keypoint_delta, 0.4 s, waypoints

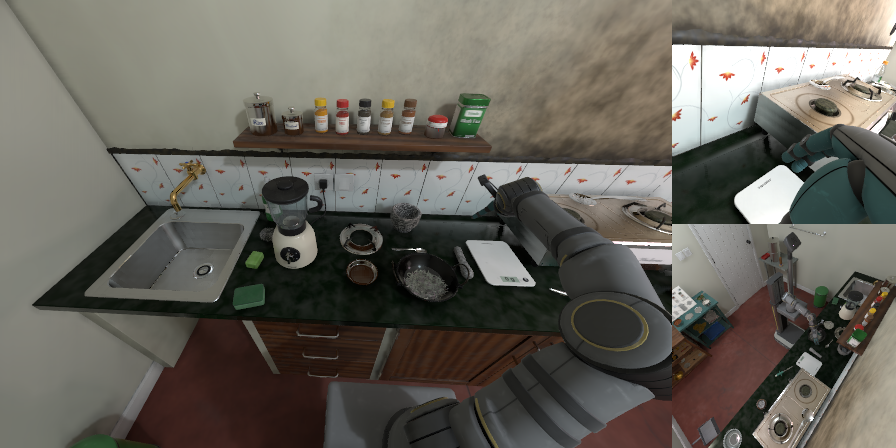R 464 428 539, -14 87 47, 95 -2 32, 81, tips 13 -8 104, 18 86 105, 3 87 105. Base. Head 3 41. Camera 698, 0 66 75, 100 0 0

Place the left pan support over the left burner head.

R385536520528522464494494508t500503500i500498500m500496500 B500500500 E501500
